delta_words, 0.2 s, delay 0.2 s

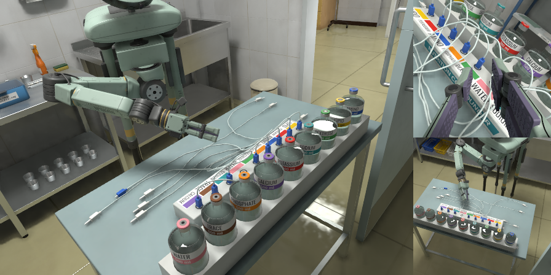R -39 515 839, 92 33 -21, -4 -44 -89, 26. Base. Camera 666, -6 53 84, 99 12 0

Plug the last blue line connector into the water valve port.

R left 61 down 1 near 6 tipnear 4 ccw 6 tipleft 16 B500500500
